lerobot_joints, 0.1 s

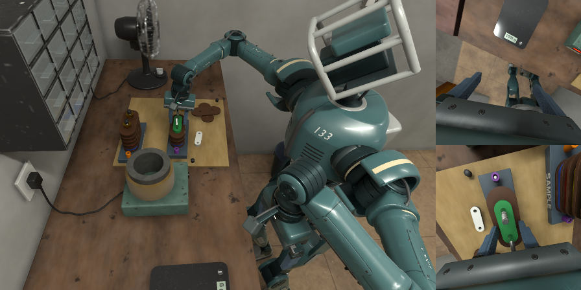R joints 92 75 -94 113 -95 85 -37, 419 -363 1006, 10 -3 -99, 96 -26 11, 44. L joints 107 63 -75 123 -65 110 -114, 329 248 1178, 0 -1 -100, 0 -100 1, 110. Torso joints 445. Base. Camera 562 462 1747, -25 -64 -72, -95 30 6
{"right_j1.pos": 92.3, "right_j2.pos": 75.5, "right_j3.pos": -93.9, "right_j4.pos": 113.0, "right_j5.pos": -95.1, "right_j6.pos": 84.6, "right_j7.pos": -36.8, "right_grip.pos": 40, "left_j1.pos": 107.5, "left_j2.pos": 62.9, "left_j3.pos": -74.6, "left_j4.pos": 123.2, "left_j5.pos": -64.9, "left_j6.pos": 110.3, "left_j7.pos": -113.9, "left_grip.pos": 100, "t1.pos": 444.9, "forward.pos": 0.0, "left.pos": 0.0, "turn_left.pos": 0.0}

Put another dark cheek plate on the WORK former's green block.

{"right_j1.pos": 93.1, "right_j2.pos": 75.5, "right_j3.pos": -93.2, "right_j4.pos": 113.1, "right_j5.pos": -94.4, "right_j6.pos": 86.0, "right_j7.pos": -36.3, "right_grip.pos": 40, "left_j1.pos": 107.5, "left_j2.pos": 62.9, "left_j3.pos": -74.6, "left_j4.pos": 123.2, "left_j5.pos": -64.9, "left_j6.pos": 110.3, "left_j7.pos": -113.9, "left_grip.pos": 100, "t1.pos": 444.9, "forward.pos": 0.1, "left.pos": 0.0, "turn_left.pos": 0.0}
